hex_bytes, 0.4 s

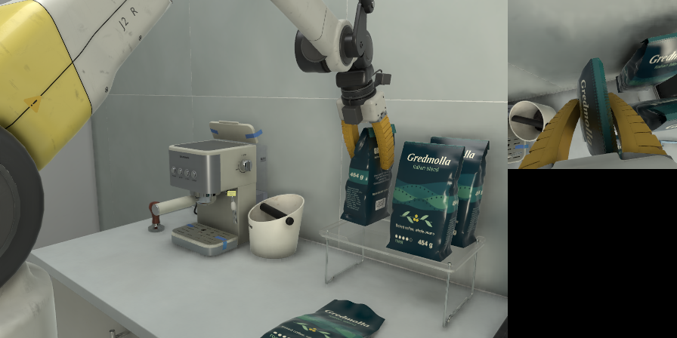R 262 169 911, 31 90 31, 72 0 -69, 46. Camera 438, 0 19 98, 100 0 0

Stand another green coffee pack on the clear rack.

7BD80E8AC8008008009E4
